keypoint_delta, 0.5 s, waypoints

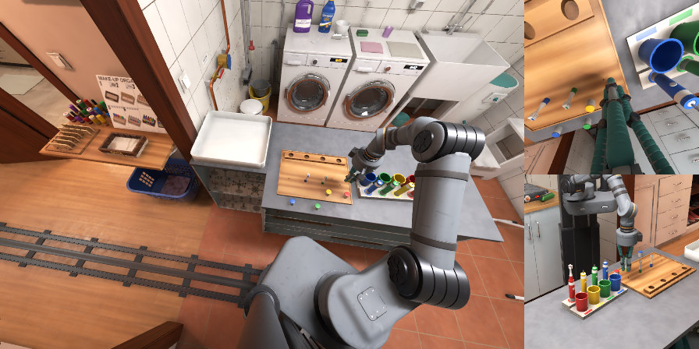R 432 763 413, 0 100 0, 97 0 24, 13. Base. Camera 840, 0 87 50, 100 0 0

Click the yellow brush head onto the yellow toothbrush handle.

R560460500509500522491500478 B500500500
